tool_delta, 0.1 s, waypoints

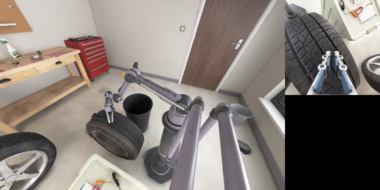R -283 714 498, 1 89 -46, -80 -27 -54, 10. Camera 1396, 0 64 76, 100 0 0

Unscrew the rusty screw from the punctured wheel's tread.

R501500499501499500498
